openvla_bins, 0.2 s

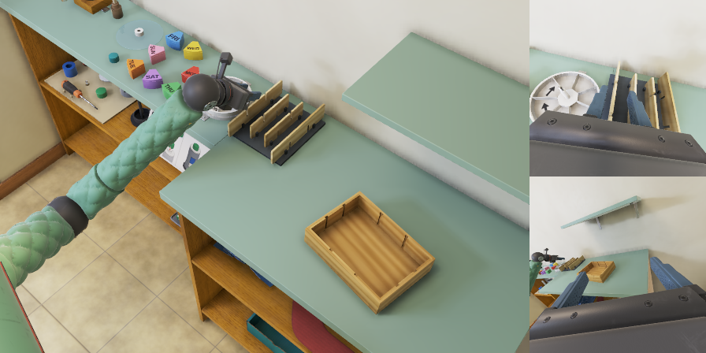R 281 415 820, 38 -68 63, 92 35 -18, 110. L -39 -226 1520, 53 -14 84, 76 51 -40, 36. Base. Camera 1979, 0 -62 -78

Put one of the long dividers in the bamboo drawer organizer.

128 128 128 128 128 128 255 131 129 137 127 127 126 83 128 128 128
